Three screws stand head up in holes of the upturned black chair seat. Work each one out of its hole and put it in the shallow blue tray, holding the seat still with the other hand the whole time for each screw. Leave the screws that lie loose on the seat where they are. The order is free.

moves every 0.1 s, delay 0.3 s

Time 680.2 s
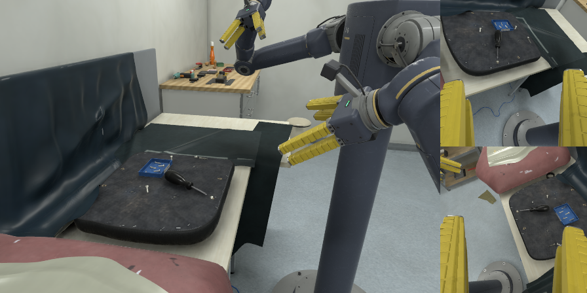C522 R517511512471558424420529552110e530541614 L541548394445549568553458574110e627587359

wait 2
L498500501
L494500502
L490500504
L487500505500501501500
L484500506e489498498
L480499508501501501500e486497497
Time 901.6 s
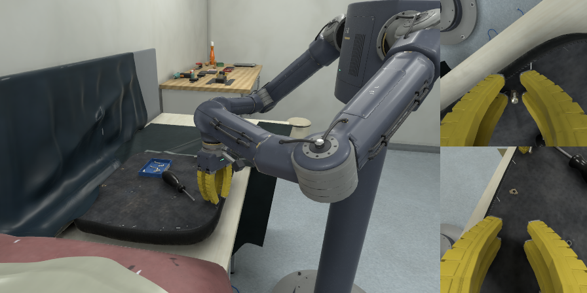C522 R499613489502564423400498495031e552584600 L498615436504600497438500422021e547556369

hold
hold
L497500498500522500500
L495500496500544500500
L493500496500555500500
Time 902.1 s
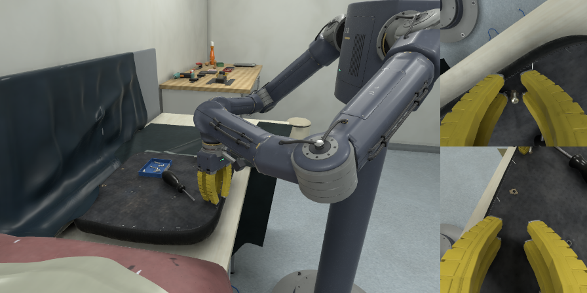C522 R499613489502564423400498495031e552584600 L498616436504600497439500421020e547556369

L493500498500558500500
L492500499500559500500
L492500501500559500500
L493499502500559499500
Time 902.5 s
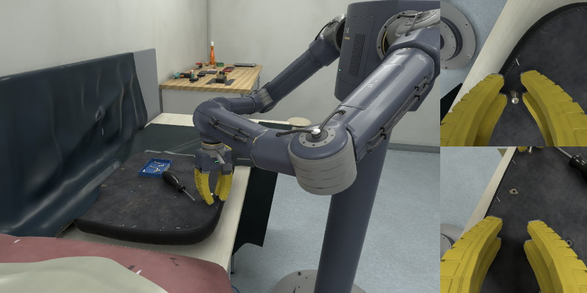C522 R499613489502564423400498495031e552584600 L496616435501600495404500473020e544548367

L494499504500560499500
L494500505501560500500
L495500506501559500500
L497500507500559500500
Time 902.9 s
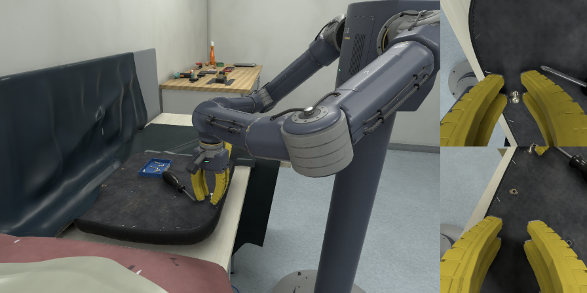C522 R499613489502564423400498495031e552584600 L493616435498600495412500548020e541541367

L499500508500559500500
L501500508500560500500
L502500507500560500500
L503500506501559499500
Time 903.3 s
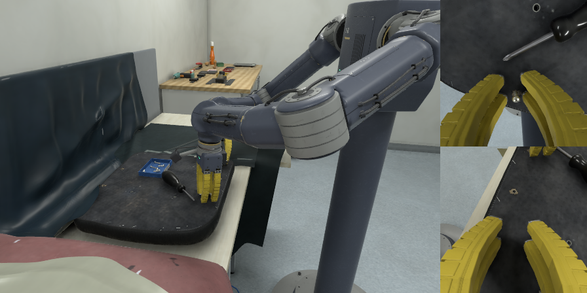C522 R499613489502564423400498495031e552584600 L491616438495600499494501600020e537532368

L504500505501559499500e493480504
L506500504500560500500
L507499503500560500500
L507500501500559499500
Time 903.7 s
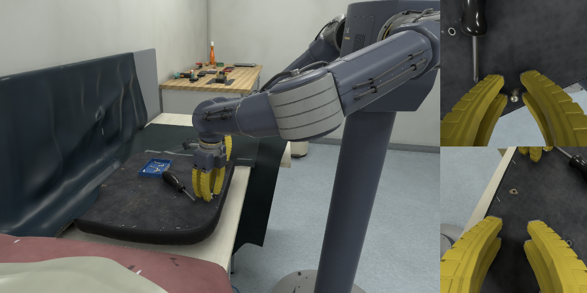C522 R499613489502564423400498495031e552584600 L492616441497600504574500568020e534525369

L507500500500559500500
L507500498500560500500
L506500496500560499500
L504500495500560499500
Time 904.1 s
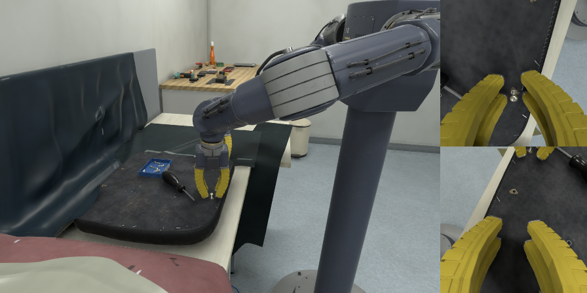C522 R499613489502564423400498495031e552584600 L495616442500600505600500496020e532519370

L504500494500559500500
L503500493500556500500
L501500493499551500480
L500500495499535499500
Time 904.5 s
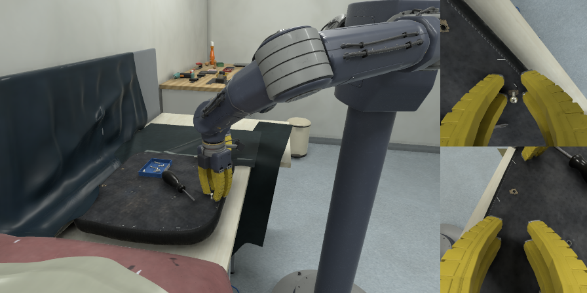C522 R499613489502564423400498495031e552584600 L498616440504600503550500414020e529510374

L500500498500518499500
L499500499500506500500
hold
L500500500
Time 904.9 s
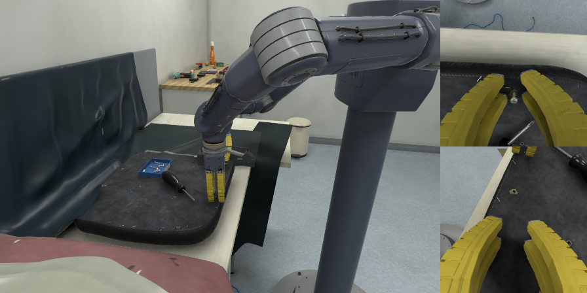C522 R499613489502564423400498495031e552584600 L499616438505600499490500401020e527506376

hold
hold
hold
hold
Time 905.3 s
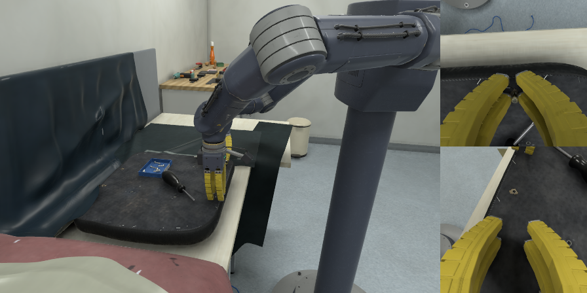C522 R499613489502564423400498495031e552584600 L498615438505600499487500401007e527505376

hold
L500502502500478500500
L499502505500456500500
L498502506500445499500
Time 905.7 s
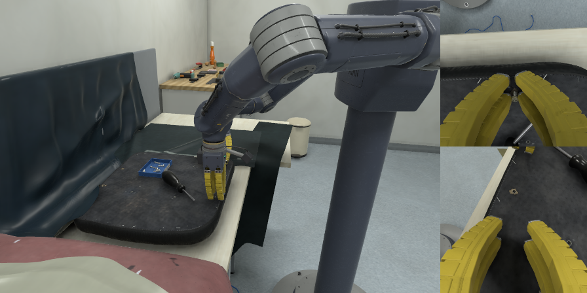C522 R499613489502564423400498495031e552584600 L498615438505600499487500401006e527505376

L496502506501441500500
L495502505501439500500
L494502503501439500500
L493502502500439500500
